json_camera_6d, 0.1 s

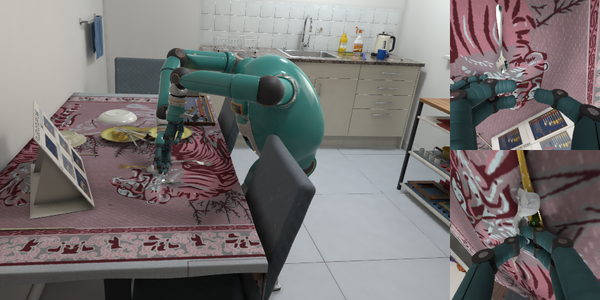R -251 80 1516, -3 97 -23, 32 22 92, 0, tips 0 -5 145, 12 1 146, -12 3 148. L -187 -17 1330, -18 93 32, -22 28 -94, 21, tips 0 20 130, 12 -18 130, -12 -18 130. Base. Camera 690, 6 -92 -38
{"right": {"position": [-0.251, 0.080, 1.516], "rotation": [-0.947, 0.049, 0.318, 0.321, 0.224, 0.920], "gripper": 0.000, "thumb": [0.000, -0.005, 0.145], "index": [0.012, 0.001, 0.146], "middle": [-0.012, 0.003, 0.148]}, "left": {"position": [-0.187, -0.017, 1.330], "rotation": [0.959, 0.240, -0.151, -0.217, 0.280, -0.935], "gripper": 0.021, "thumb": [0.000, 0.020, 0.130], "index": [0.012, -0.018, 0.130], "middle": [-0.012, -0.018, 0.130]}, "base": [0.000, 0.000, 0.000]}

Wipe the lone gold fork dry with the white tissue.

{"right": {"position": [-0.224, 0.087, 1.510], "rotation": [-0.950, 0.041, 0.309, 0.311, 0.219, 0.925], "gripper": 0.000, "thumb": [0.000, 0.021, 0.129], "index": [0.012, -0.017, 0.135], "middle": [-0.012, -0.020, 0.134]}, "left": {"position": [-0.187, -0.016, 1.330], "rotation": [0.959, 0.240, -0.150, -0.217, 0.281, -0.935], "gripper": 0.022, "thumb": [0.000, 0.021, 0.130], "index": [0.012, -0.018, 0.130], "middle": [-0.012, -0.018, 0.130]}, "base": [0.000, 0.000, 0.000]}
